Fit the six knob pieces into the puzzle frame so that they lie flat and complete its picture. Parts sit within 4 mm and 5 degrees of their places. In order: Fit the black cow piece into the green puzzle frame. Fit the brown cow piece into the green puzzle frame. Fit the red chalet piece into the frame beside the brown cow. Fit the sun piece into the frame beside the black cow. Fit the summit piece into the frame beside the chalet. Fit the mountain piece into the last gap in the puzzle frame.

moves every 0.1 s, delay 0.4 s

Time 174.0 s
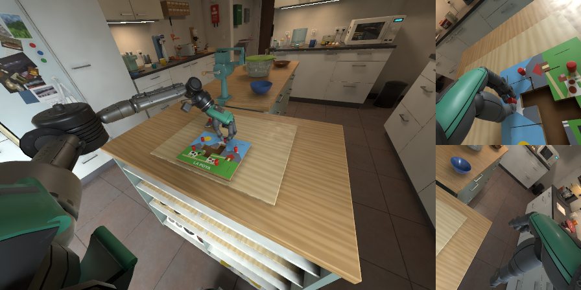C539 R579480323500600499550500587096t515488623i521606624m504606625r487607622l472604602e581485238 L498586366502600497403503525005t514463625i523443626m506444624r490457556l478458551e418534316 E531530

L499498500t500503500i500498500m500497500
L499489500t500507499i500495499m500495500r500502503l501501503
L500480501500499500500r500501503l500501503
L498478505500492500500t501503500i500498500r500502506l501502506
L495483511500482500500m500498500r500501504
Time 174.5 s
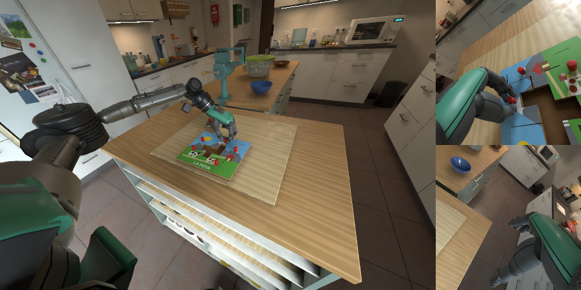C539 R579480323500600499550500587096t515488623i521606624m504606625r487607622l472604602e581485238 L498586366502600497403502524010t514465625i524439626m506441625r490457556l478458551e418534316 E531530

L491489520500471500500l500500503e485493492
L489493526500464501500t500499500r500500502l500500502e486491492
L487496532500458501500r500500502
L487497534501455501500r500500502
L487500535501454501500r500500502l501500501
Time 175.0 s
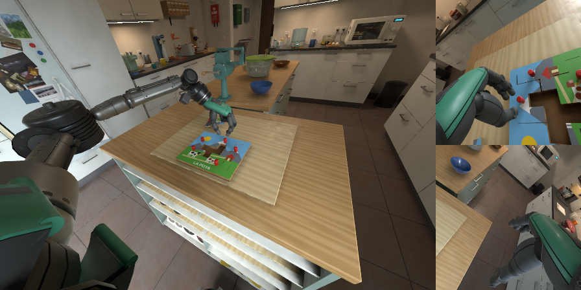C539 R579480323500600499550500587096t515488623i521606624m504606625r487607622l472604602e580485238 L496578369502600497400502509020t515471624i524436626m506436625r490459562l479461557e416533315 E531530

L487500535501454501500
L487500536501454501500
L487500536501453501500e513492507
L486500535500453501500e520490510
L487500535500454501500r500501501e527490512
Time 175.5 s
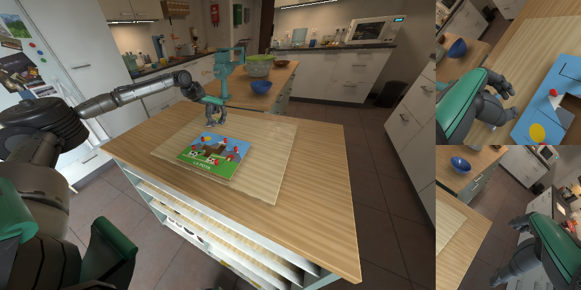C539 R579480323500600499550500587096t515488623i521606624m504606625r487607622l472604602e581485238 L490577385502600499420501440020t515471624i524436626m506436625r490459565l479461559e411529312 E531530

L488501533500457501500e533492514
L490504529500461501500e536496514
L492508521500469501500e531500511
L495510514500478501500e525500508
L497507507500488501500e514502504
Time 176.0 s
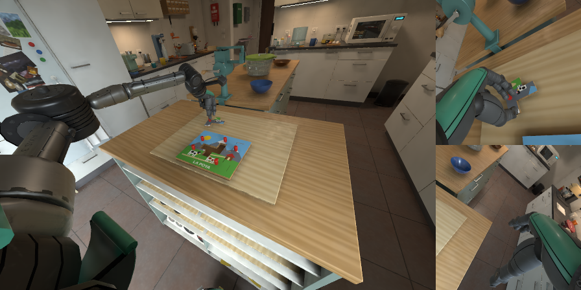C539 R579479322500600499550500587096t515488623i521606624m504606625r487607622l472604602e580485238 L483577403501600499486500401020t515471624i524436626m506436625r490460566l479461559e418525316 E531530

Le506502502
hold
hold
L500500500
L499506500t500495500i500506500m500504501
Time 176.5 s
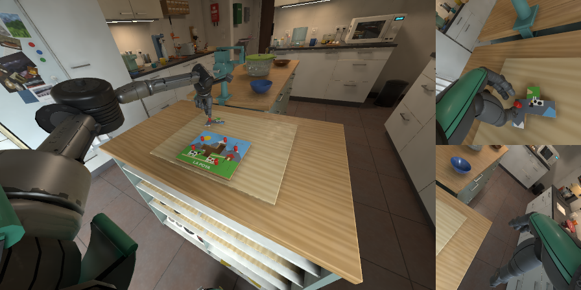C539 R579479322500600499550500587096t515488623i521606624m504606625r487607622l472604602e580485238 L479580411501600500526500403020t515471624i524436626m506436625r490460566l479461559e431524321 E531530

L499515500
L499519499t500495500i500506500m500505500
L500514500t500495500i500506500m500506500
L500508500t500501500i500506500m500506500
Lt500501500i500501500m500506500
Lt501496499i499503499m500501499
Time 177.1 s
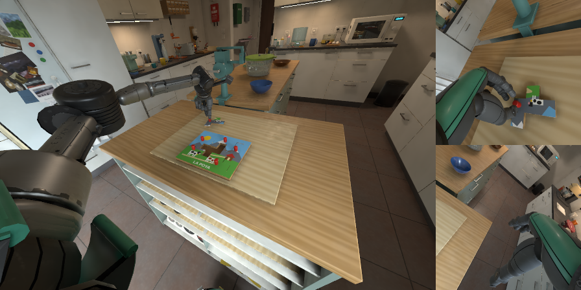C539 R579479322500600499550500587096t515488623i521606624m504606625r487607622l472604602e580485238 L479582411500600500526500403013t515467624i524440626m506438626r490460566l479461559e432526321 E531530

Lt501490497i499505498m500501498r500499498l500500499
Lt501489497m500501498r500500497l500500497
Lm500502499r500500497
L500493499t501492498m500503499r500500497l501500497
L500483499r500500497
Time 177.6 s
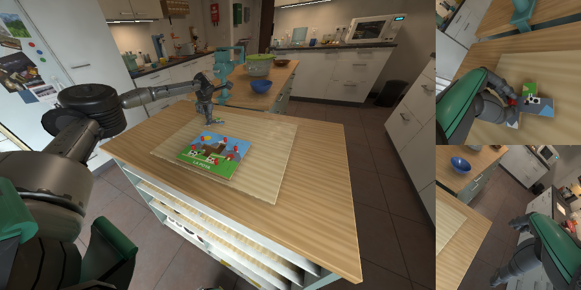C539 R579479322500600499550500587096t515488623i521606624m504606625r487607622l472604602e580485238 L479586411500600500526500403007t515467625i524444626m506445626r490460566l479461559e432527321 E531530

L500475498500503500500t501492498i498506498r500500497l501499498
L501474496500509500500e491490496
L501479491500519500500t502491498r500499497l500499498e481492493
L502483485500529500500l500500498e472497490
L503489479500538500500t502490497m499504498r500499498l500499498e466503487
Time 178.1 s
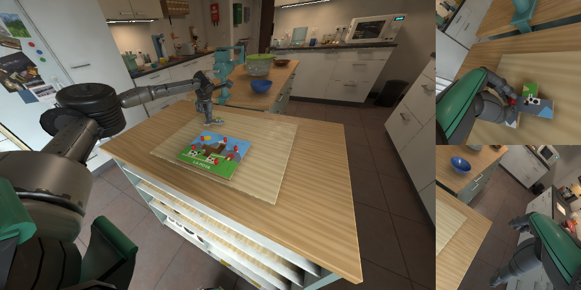C539 R579479322500600499550500587096t515488623i521606624m504606625r487607622l472604602e580485238 L479584411500600500526500403006t514465624i525444626m507444625r490460562l479461555e431527321 E531530

L504493474500544500500r500499498e467506486
L505495471500547500500t502489496i498507497l500499499e471506486
L505497469500548500500r500499499
L506500468500549500500
L506501469500549499500r499499499
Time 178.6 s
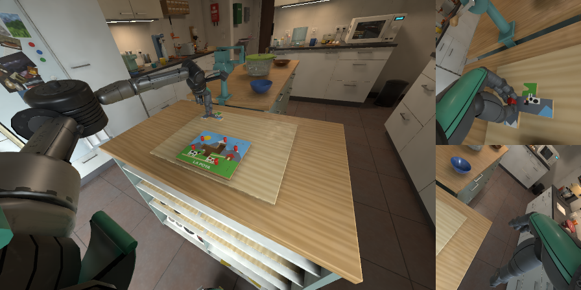C539 R579479322500600499550500587096t515488623i521606624m504606625r487607622l472604602e580485238 L480574405500600499489499401005t515465625i524444626m506444625r490459558l479459552e421524317 E531530

L506501470499549499500
L505501470499549499500
L506500469499549500500e511502506
L506500468500549500500e516500510
L507499469499549500500e521499511
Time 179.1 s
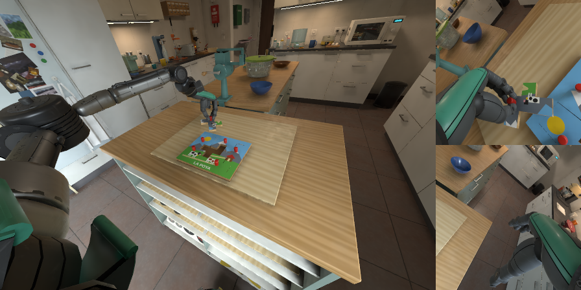C538 R579480323500600499550500587096t515488623i521606624m504606625r487607622l472604602e581486238 L483574391499600501420500440005t515464624i524444626m506444625r490458557l478458551e411529313 E531530

L506500469499549500500
L506500469499549500500
L506501468499549501500
L506501468499549501500
L506501469499549501500e526497508
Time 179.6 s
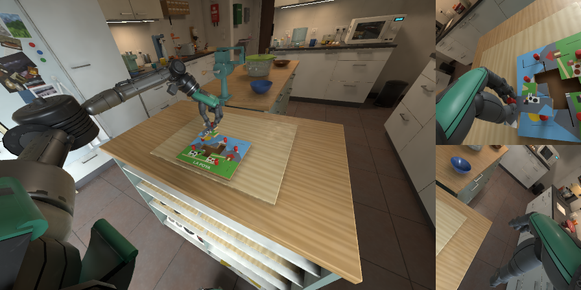C539 R579479323500600499550500587096t515488623i521606624m504606625r487607622l472604602e580485238 L486574376500600501402500518005t515464624i524444626m506444625r490458556l478458551e416530315 E531530

L505502471499545501500
L505503475500540501500
L504507480500531501500
L502509488499521501500t501490497i498508497r500499499
L501509494499511501500
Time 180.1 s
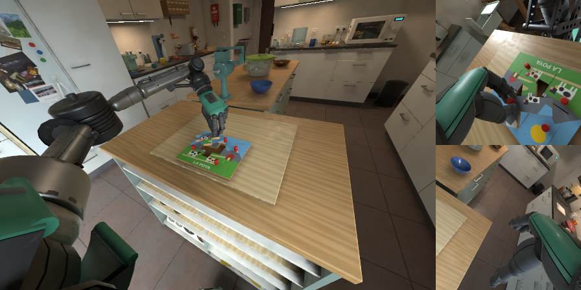C539 R579479323500600499550500587096t515488623i521606624m504606625r487607622l472604602e580485238 L489574361501600501447500585005t515464624i524444626m506444625r490458556l478458551e428530320 E531530

hold
hold
hold
L499505501496499501500
L499510502493498503500
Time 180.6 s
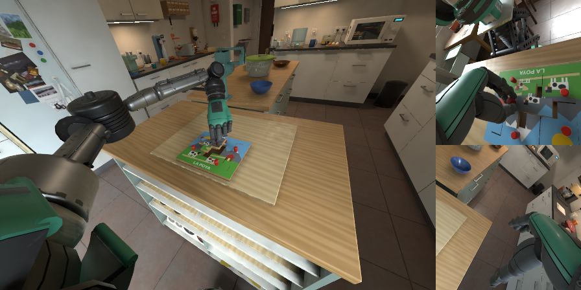C539 R579480323500600499550500587096t515488623i521606624m504606625r487607622l472604602e580485238 L491577353500600500493500600005t514464624i524444626m506444625r490457556l478458551e434531322 E531530

L499513502493498503500
L500510501
L500506499
L500503497
L499502498
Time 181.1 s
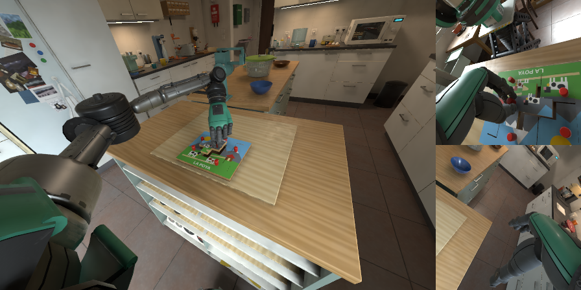C539 R579480323500600499550500587096t515488623i521606624m504606625r487607622l472604602e581485238 L491580353498600494492506599005t514464624i524444626m506444625r490457556l478458551e436533323 E531530

L498502501
L500501502
L502501502
L502500501502500500500e500496500
L499501500503500500500e496495500
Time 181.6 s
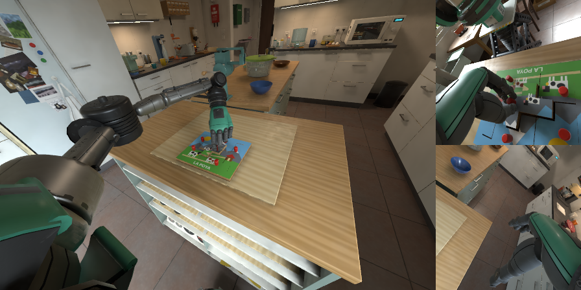C539 R579480323500600499550500587096t515488623i521606624m504606625r487607622l472604602e581485238 L490583352497600492491508599005t514464624i524444626m506444625r490457556l478458551e437534323 E531530

L499501499505500501500
L499503497504500501500
L501504497503500501500
L500506498
hold
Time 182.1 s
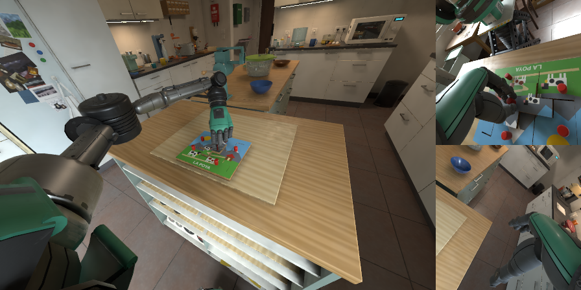C539 R579479322500600499550500587096t515488623i521606624m504606625r487607622l472604602e580485238 L490583353497600495491505599005t514464624i524444626m506444625r490457556l478458551e437533323 E531530

hold
L500501500
hold
hold
Lt501495499i499504499m500501500
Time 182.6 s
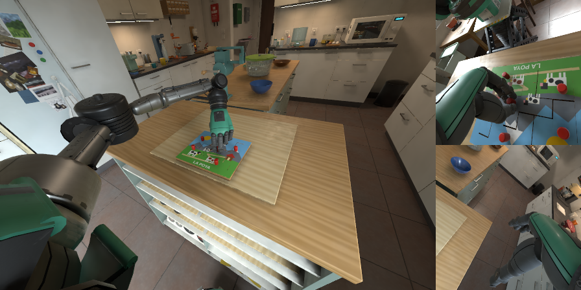C539 R579479322500600499550500587096t515488623i521606624m504606625r487607622l472604602e580485238 L490585352496600498491501600005t514464624i524444626m506444625r490457556l478458551e435533322 E531530

L500502500t500499500i500501500m500501500
Lt500501500i500499500m500499500
Lt500501500i500498500m500498500
Lt500502500i500498500m500497500
L500498500t500503500i500497500m500497500
L500489500t501510500i500489499m500492500r500502504l500501502
L501477498t501515500i499484499m500487500r500501503l501503503
L504464491500500499500t501513500i500486500m500486500r500502507l501502505
L508456482501500498500t500507500l500501503
L512450476501500498500t500502500i500498500r500500504l500500502e494481497
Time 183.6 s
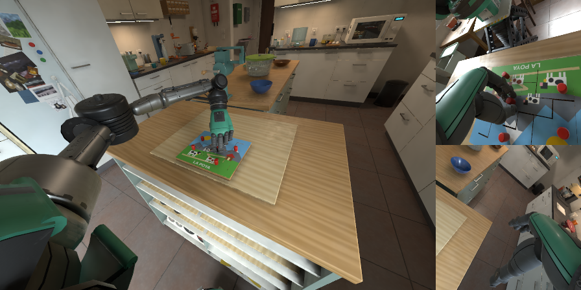C539 R579479322500600499550500587096t515488623i521606624m504606625r487607622l472604602e580485238 L490585352495600498491501600010t514467624i524441626m506441625r490457556l478458551e435533322 E531530

L513449473501500498500m501499500r500500502l500500502e496480497
L512454476500500498500r500500502e498483497
L509464482500500498500l501500502e500488498
L505480490r500500501
hold
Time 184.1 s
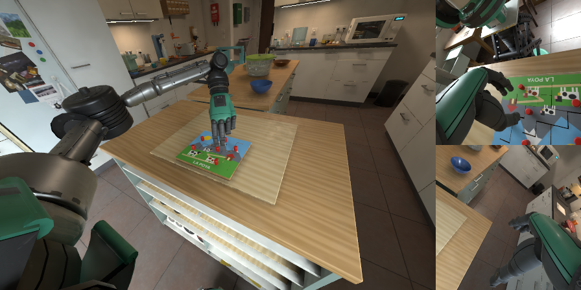C539 R579479322500600499550500587096t515488623i521606624m504606625r487607622l472604602e580485238 L494568347498600499491500600042t515482624i524425626m506425625r490460563l478461556e433528321 E531530

Ll500500501
hold
hold
hold
hold
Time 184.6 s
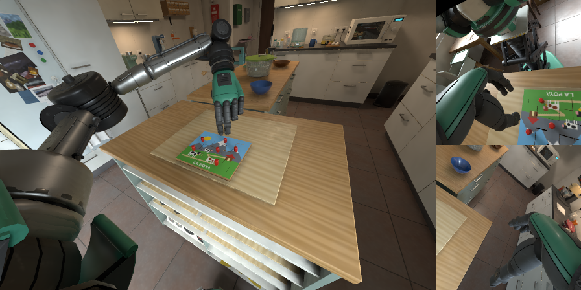C539 R579479323500600499550500587096t515488623i521606624m504606625r487607622l472604602e580485238 L498554339500600500491500600041t515482624i524425625m507425625r490459566l479461559e433522321 E531530

hold
hold
hold
hold
hold
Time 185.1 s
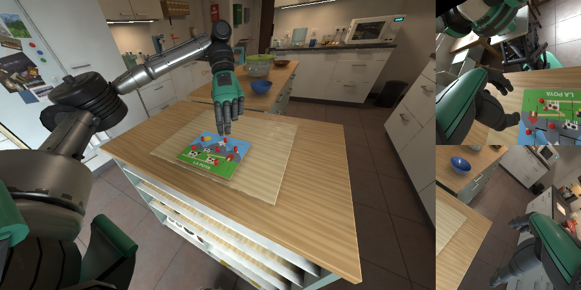C539 R579479323500600499550500587096t515488623i521606624m504606625r487607622l472604602e580485238 L498554339500600500491500600041t515482624i524425625m507425625r490460566l479461560e433522321 E531530

hold
hold
hold
hold
hold
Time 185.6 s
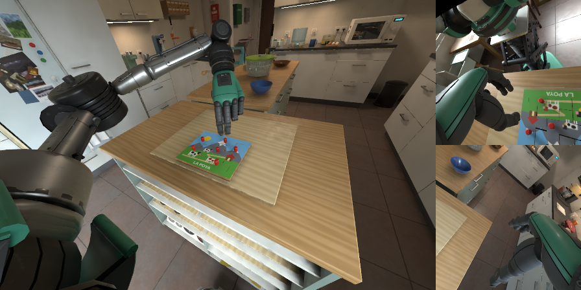C539 R579479323500600499550500587096t515488623i521606624m504606625r487607622l472604602e580485238 L498554339500600500491500600041t515482624i524425625m507425625r490460566l479461560e433522321 E531530

done
